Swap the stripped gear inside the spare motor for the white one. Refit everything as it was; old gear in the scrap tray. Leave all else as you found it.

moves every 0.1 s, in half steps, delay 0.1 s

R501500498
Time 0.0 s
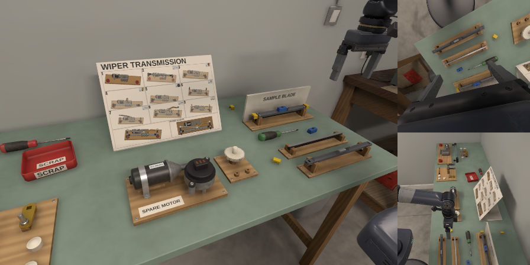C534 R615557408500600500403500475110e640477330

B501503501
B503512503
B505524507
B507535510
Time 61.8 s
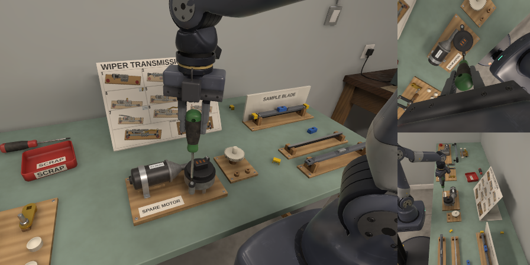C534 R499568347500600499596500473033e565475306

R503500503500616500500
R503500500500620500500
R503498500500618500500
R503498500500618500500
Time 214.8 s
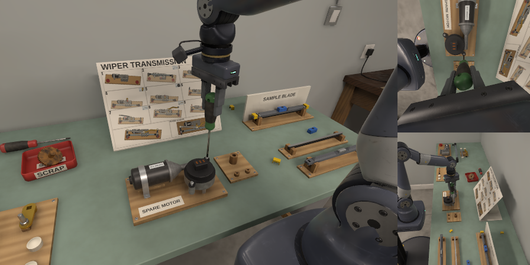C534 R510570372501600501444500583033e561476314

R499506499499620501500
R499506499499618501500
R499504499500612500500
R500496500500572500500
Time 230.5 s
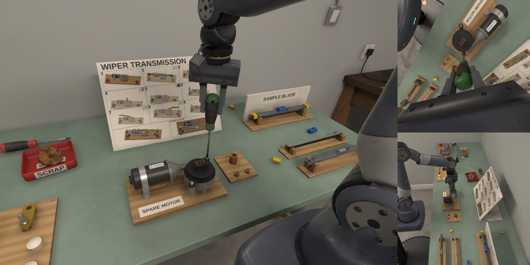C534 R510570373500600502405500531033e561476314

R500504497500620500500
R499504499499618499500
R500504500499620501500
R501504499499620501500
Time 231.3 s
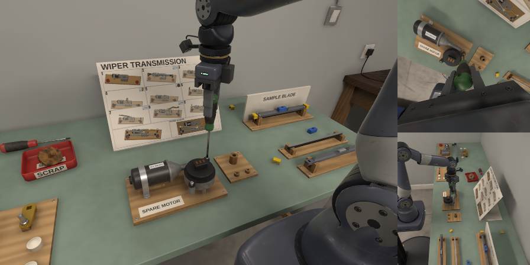C534 R510570372501600500545500589033e560476315

hold
hold
R503494500
R503488500499492501500
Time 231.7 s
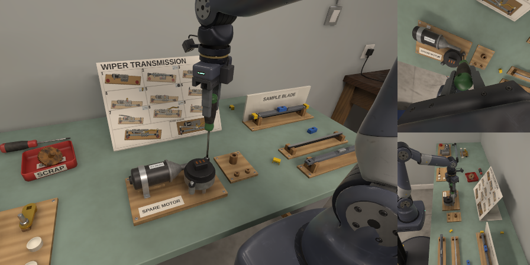C534 R509570372502600500549500587033e560476315

R501488499499452501500
R501494499500406500500
R503498500501386501500
R503500500500384500500
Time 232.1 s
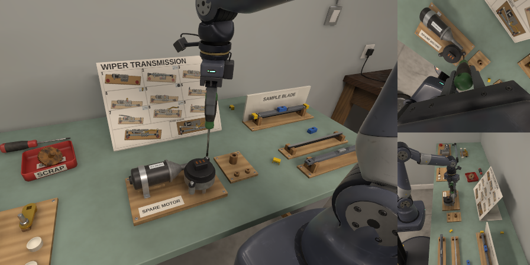C534 R510569372501600500503500600033e561476314

R503498500500384500500
R503498500500382500500
R504500502500382500500
R504500502500382500500
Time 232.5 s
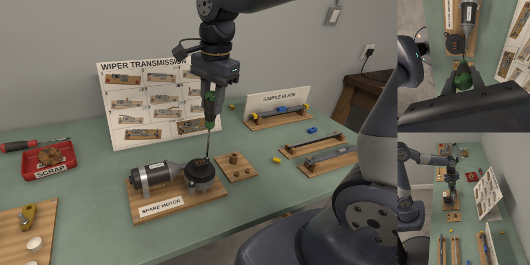C534 R510569372501600501424500566033e561476314

R501498501500380500500
R501498501500382500500
R501498501500380500500
R501498501500384500500
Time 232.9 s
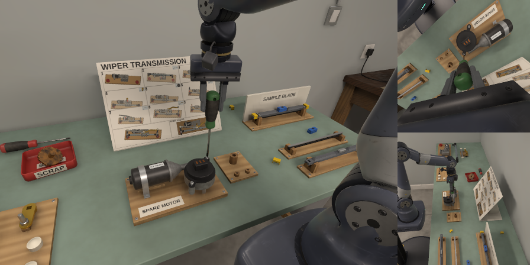C534 R510569373500600501402500481033e561476313

R501500501500382500500
R500500500500382500500
R500498500500382500500
R500498500500382500500
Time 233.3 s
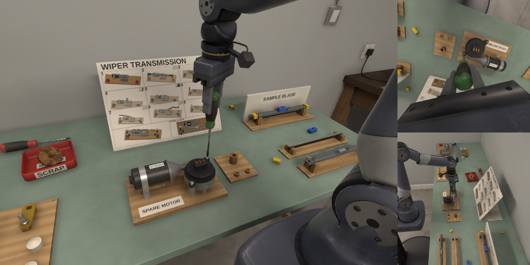C534 R510569373499600501453500412033e561476313

R500500500500380500500
R500500500500382500500
R501498499500384500500
R501498499500382500500
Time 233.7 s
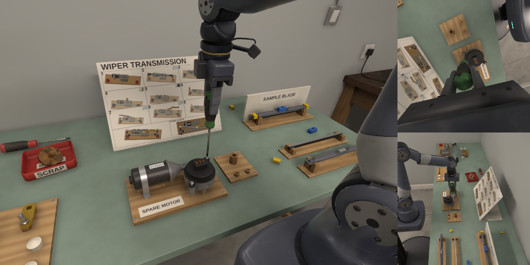C534 R509569373499600500539500408033e561476314

R501498499500380500500
R501500499500390500500
R501500499500430500500
R501498499500476500500
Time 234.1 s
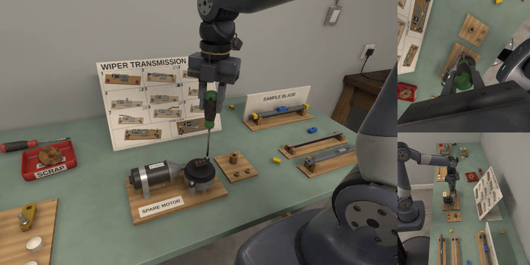C534 R509569373500600499594500467033e561476314

hold
R501498501
R501500501
R501508501
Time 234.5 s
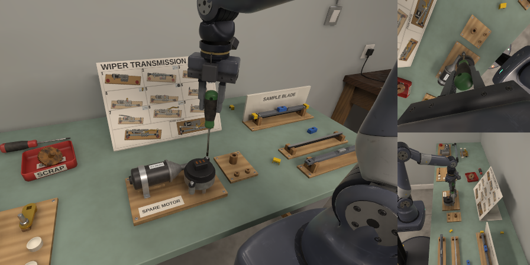C534 R509569373500600499596500471033e561476314

R500516500500508500500
R501512501500546500500
R503506500501588501500
R503506500501610501500
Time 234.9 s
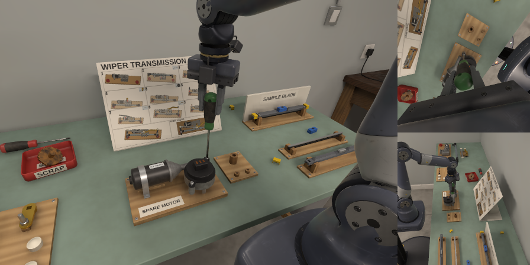C534 R509570373500600499586499450033e560476315

R501504501500612500500
R503504503500612500500
R504504502500614500500
R503504500501614501500
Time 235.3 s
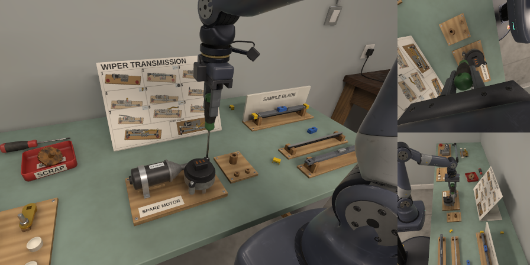C534 R509570373499600499520500402033e560476315

R503504500500606500500
R503504500500566500500
R503504500500524500500
hold
